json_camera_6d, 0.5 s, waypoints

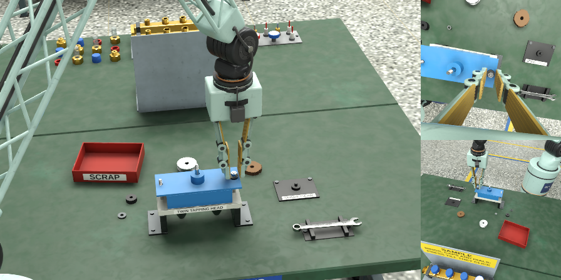R 58 67 1635, 3 82 57, 99 -11 11, 23. Base. Camera 1137, -3 -82 -57
{"arm": {"position": [0.058, 0.067, 1.635], "rotation": [-0.158, -0.556, 0.816, 0.987, -0.114, 0.113], "gripper": 0.023}, "base": [0.000, 0.000, 0.000]}

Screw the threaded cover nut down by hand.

{"arm": {"position": [0.058, 0.066, 1.635], "rotation": [-0.822, -0.303, 0.482, 0.568, -0.480, 0.669], "gripper": 0.023}, "base": [0.000, 0.000, 0.000]}
